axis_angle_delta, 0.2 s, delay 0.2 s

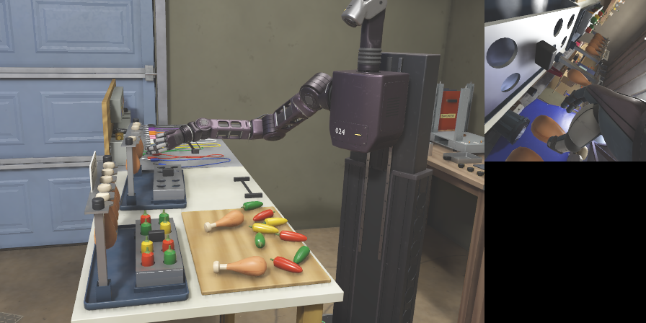R 408 -617 140, 67 -70 -24, 72 70 -1, 50, tips 13 8 104, 20 70 105, 6 70 105, -8 34 55, -18 33 50. Base. Camera 1250 766 535, -65 -71 -27, -74 67 2

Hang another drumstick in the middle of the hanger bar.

position: -0.2 -0.3 1.0; rotation: 0.13 0.81 0.57 1.3; gripper: 5.0; thumb: 0.0 0.0 0.0; index: 0.0 0.0 0.0; middle: 0.0 0.0 0.0; ring: 0.0 0.0 -0.1; little: 0.1 0.0 -0.1
